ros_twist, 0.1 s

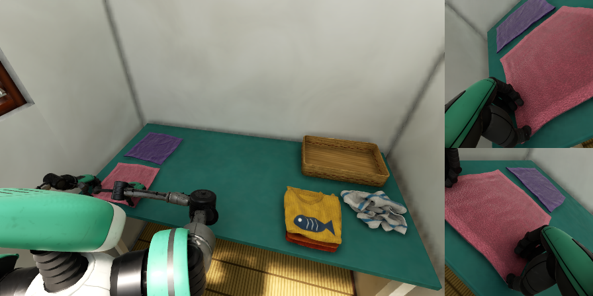R 555 52 817, 4 9 -99, 99 -14 2, 36, tips 15 21 124, 21 73 125, 4 72 125, -12 73 122, -27 75 109. L 638 254 817, 3 -1 -100, -93 36 -3, 36, tips 15 -21 124, 21 -72 125, 4 -72 125, -13 -73 122, -27 -75 110. Base. Camera -174 -298 1651, 78 -9 -62, -14 -99 -4

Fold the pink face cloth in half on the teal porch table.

right_twist: {linear: {x: -0.005, y: 0.003, z: 0.000}, angular: {x: 0.00, y: 0.00, z: 0.00}}
right_gripper: {position: 0.032}
right_thumb: {thumb_x: -0.001, thumb_y: 0.063, thumb_z: -0.014}
right_index: {index_x: 0.000, index_y: -0.024, index_z: -0.005}
right_middle: {middle_x: 0.000, middle_y: -0.017, middle_z: -0.001}
right_ring: {ring_x: 0.000, ring_y: -0.025, ring_z: 0.000}
right_little: {little_x: 0.000, little_y: -0.029, little_z: 0.000}
left_twist: {linear: {x: -0.006, y: 0.004, z: -0.001}, angular: {x: 0.00, y: 0.00, z: 0.00}}
left_gripper: {position: 0.029}
left_thumb: {thumb_x: 0.002, thumb_y: -0.066, thumb_z: -0.011}
left_index: {index_x: 0.000, index_y: 0.034, index_z: -0.005}
left_middle: {middle_x: 0.006, middle_y: 0.021, middle_z: -0.005}
left_ring: {ring_x: 0.000, ring_y: 0.030, ring_z: 0.000}
left_little: {little_x: 0.000, little_y: 0.029, little_z: 0.000}
cmd_vel: {linear: {x: 0.000, y: 0.000}, angular: {z: 0.00}}
